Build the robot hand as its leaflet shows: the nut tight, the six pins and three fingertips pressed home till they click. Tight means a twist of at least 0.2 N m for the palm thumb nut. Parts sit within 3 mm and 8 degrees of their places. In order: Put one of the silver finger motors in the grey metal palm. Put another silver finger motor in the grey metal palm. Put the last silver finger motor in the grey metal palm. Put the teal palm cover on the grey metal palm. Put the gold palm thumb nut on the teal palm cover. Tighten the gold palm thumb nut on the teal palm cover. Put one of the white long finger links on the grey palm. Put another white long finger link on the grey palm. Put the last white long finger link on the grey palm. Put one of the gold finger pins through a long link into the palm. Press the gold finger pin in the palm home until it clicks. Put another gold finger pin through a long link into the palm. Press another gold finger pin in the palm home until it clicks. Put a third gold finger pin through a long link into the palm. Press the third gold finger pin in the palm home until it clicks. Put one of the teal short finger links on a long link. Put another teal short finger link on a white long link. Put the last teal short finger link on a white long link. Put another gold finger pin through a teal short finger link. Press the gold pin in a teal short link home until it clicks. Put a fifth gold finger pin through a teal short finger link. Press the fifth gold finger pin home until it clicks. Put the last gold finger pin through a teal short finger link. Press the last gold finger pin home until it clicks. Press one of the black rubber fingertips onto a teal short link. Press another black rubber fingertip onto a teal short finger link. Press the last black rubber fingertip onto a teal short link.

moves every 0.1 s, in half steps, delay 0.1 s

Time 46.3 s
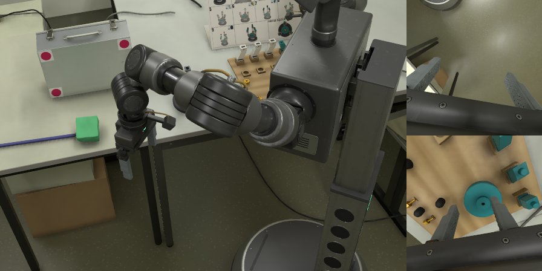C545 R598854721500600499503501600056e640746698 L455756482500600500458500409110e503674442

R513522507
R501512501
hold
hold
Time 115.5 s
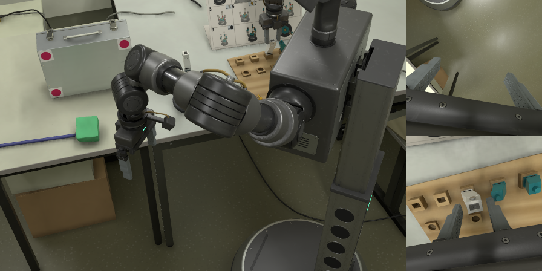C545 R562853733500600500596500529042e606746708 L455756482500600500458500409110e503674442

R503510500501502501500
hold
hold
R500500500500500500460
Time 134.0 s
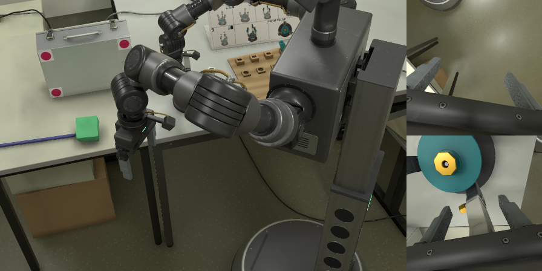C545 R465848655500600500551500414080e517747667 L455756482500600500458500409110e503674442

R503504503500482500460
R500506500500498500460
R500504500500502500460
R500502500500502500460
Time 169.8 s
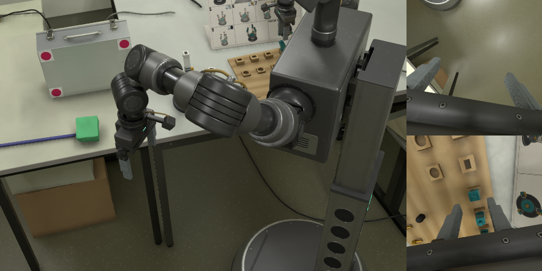C545 R573848736500600500472500596044e615745707 L455756482500600500458500409110e503674442

R500520500500496500500
R500534500500496500500
R500542500500496500500
R500542500e480518503
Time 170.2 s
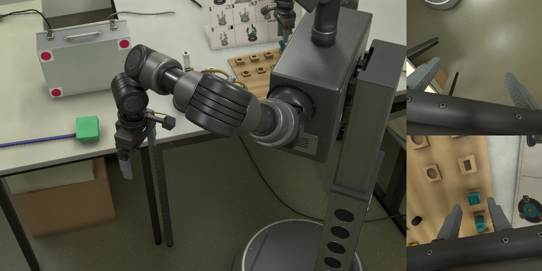C545 R573853736500600500470500595044e613746707 L455756482500600500458500409110e503674442

R500540500e484522502
R500530500e492522500
R500520500e494514500
R501510501
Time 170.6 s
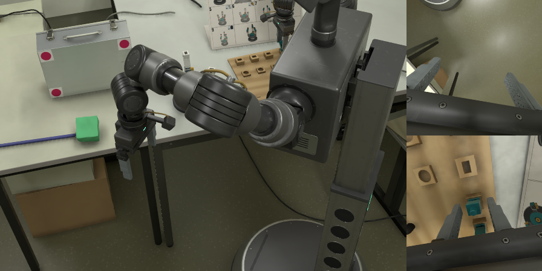C545 R573860736500600500469500595044e610750708 L455756482500600500458500409110e503674442

R500504500
hold
R500498500500500500460
R500498500500500500460
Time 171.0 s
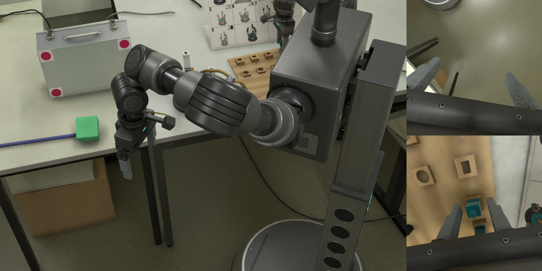C545 R573861736500600500469500595044e610751708 L455756482500600500458500409110e503674442

R500500500500500500460
hold
hold
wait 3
R500490500
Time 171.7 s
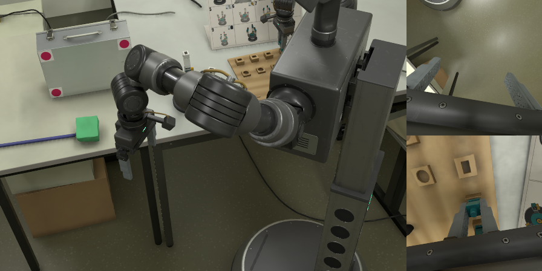C545 R573861736500600500469500595020e610751708 L455756482500600500458500409110e503674442

R500476500
R497456497500502500500
R493442493501506499500
R478434482500516500500
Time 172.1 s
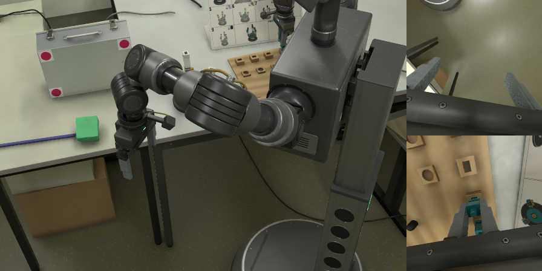C545 R573857736500600500469500595020e612749707 L455756482500600500458500409110e503674442

R463434470500526500500
R440444453499542499500
R423456439499556499500
R407462430499564499500
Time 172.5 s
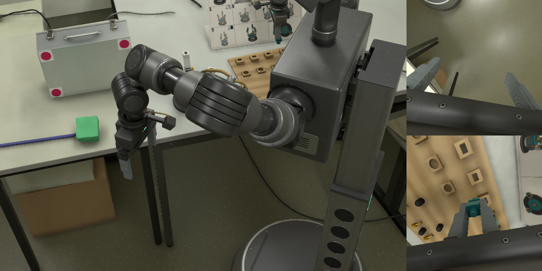C545 R564843729500600500493500600020e614745707 L455756482500600500458500409110e503674442

R402466425500568500500e432490510
R400466423500572500500e421486507 Le499500499
R402466423500572500500
R404468424500570500500
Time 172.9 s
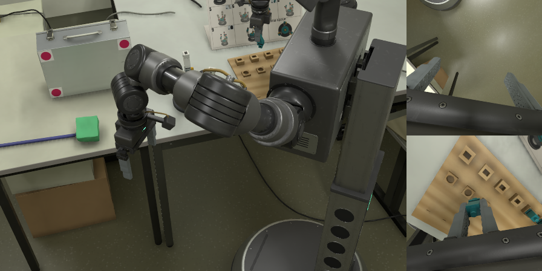C545 R543835714500600500541500591020e601743709 L455756482500600500458500409110e502674442

R404468424499570499500e402474495
R402468423499572499500e391456486
R402466425500572500500e392458479
R401466424500572500500e393462472
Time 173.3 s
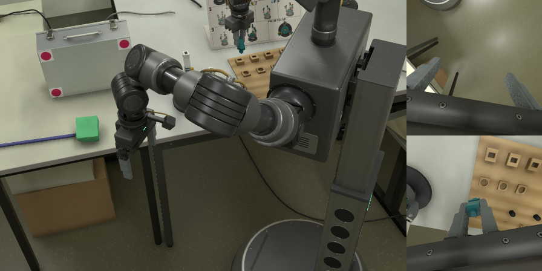C545 R523829698500600500580500561020e581738708 L455756482500600500458500409110e502674442

R402464423500570500500e396468467
R402466423500572500500e395460457
R404466424500572500500e396470450
R401466424500572500500e400464442
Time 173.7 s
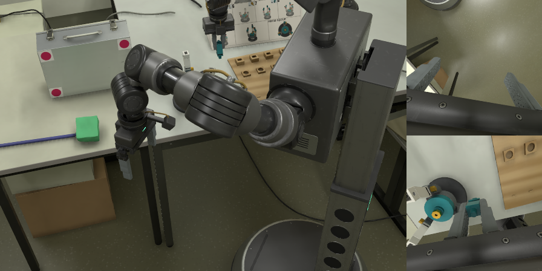C545 R503822682500600500599500514020e559731701 L455756482500600500458500409110e503674442

R402468423500570500500e401474435
R401466424501570501500e408476431
R404466424501570501500e411476422
R411474431501566501500e421484424
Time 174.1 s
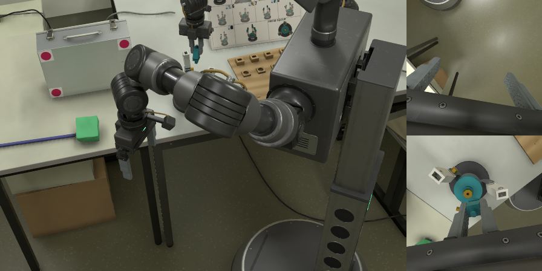C545 R483815667500600500594500465020e538725688 L455756482500600500458500409110e503674442

R420486436500558500500e431496428
R438502452499544501500e445516444
R457514467499532501500e463520461
R477520483500518503500
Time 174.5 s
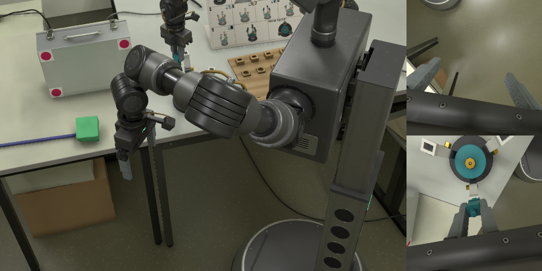C545 R469813656501600500576500435020e524724674 L454756482500600500458500409110e503674442

R491520494
R500512500500502500500
hold
hold
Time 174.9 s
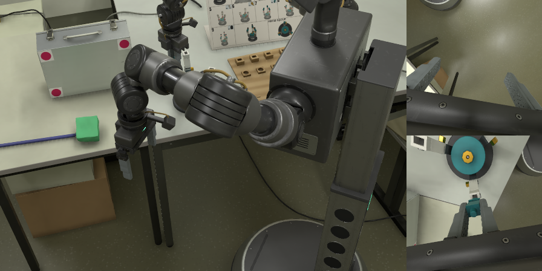C545 R466816654500600500571500429020e521727671 L455756482500600500458500409110e503675442

hold
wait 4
R503502500
R503504500
R501508501
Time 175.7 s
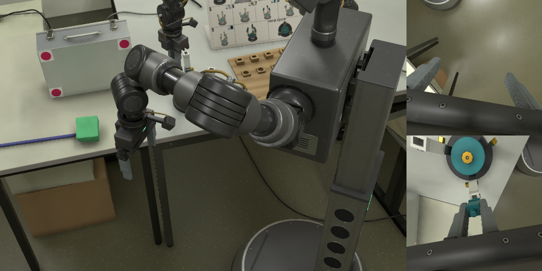C545 R466817654500600500571500429020e521727671 L455756482500600500458500409110e503674442

R500510503
R501510501
R500510500
R500510500
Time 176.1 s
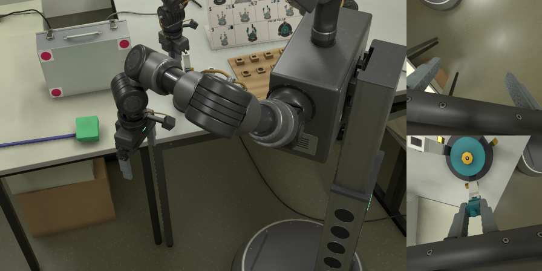C545 R466819654500600500571500429020e521728671 L455756482500600500458500409110e503675442

R500510500
R500510500
R500510500
R500510500
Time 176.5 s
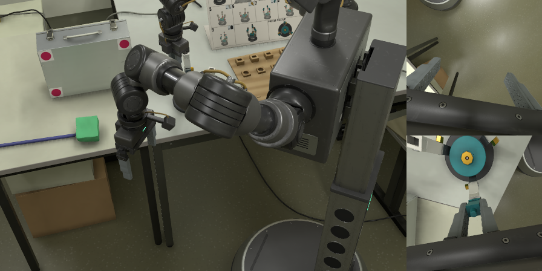C545 R466821654500600500570500429020e521730671 L455756482500600500458500409110e503675442

R501510499
R501510499
R501510501
R501508501
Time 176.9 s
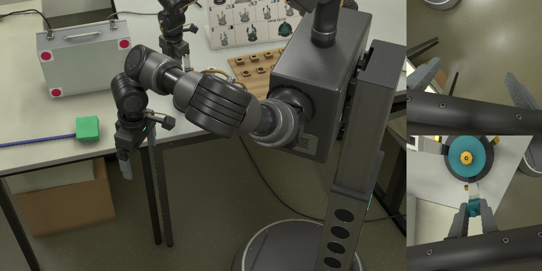C545 R466823654500600500570500429020e520731671 L455756482500600500458500409110e503675442

hold
R500502500
hold
hold
R500502500500500500520
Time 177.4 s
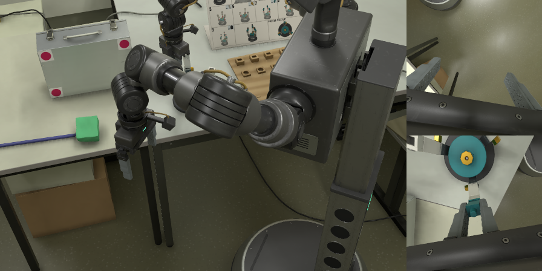C545 R466823654500600500570500429020e520732671 L455756482500600500458500409110e503674442

hold
hold
hold
hold
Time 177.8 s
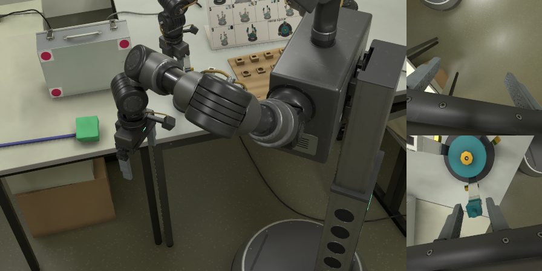C545 R466824654500600500570500429040e520732671 L455756482500600500458500409110e503675442

hold
R500488500
R501476501
R503458503
R507446504e510454501
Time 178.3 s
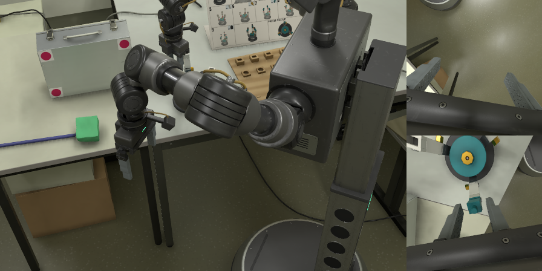C545 R466821654500600500571500429040e521731672 L454756482500600500458500409110e503674442

R520444514500502500500e521444512
R539454526500504500504e536452529
R562478543500508500500
R580500558500510500500
